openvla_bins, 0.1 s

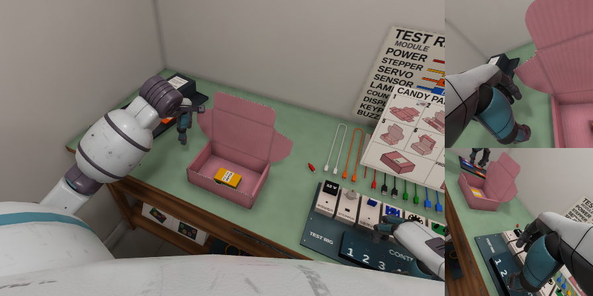R 373 241 595, 1 52 85, -19 -84 51, 60, tips 21 18 153, 30 98 155, 5 98 154. L -127 -56 902, 0 69 72, -3 72 -69, 59, tips 22 -18 153, 30 -98 155, 6 -98 155. Base. Camera 1558, 1 -69 -72

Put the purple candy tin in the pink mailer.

128 128 128 128 128 128 129 128 128 128 128 128 128 128 128 128 114 119 137 129 120 119 126 128 128 128 128 128 128 128 128 128 128 128 128
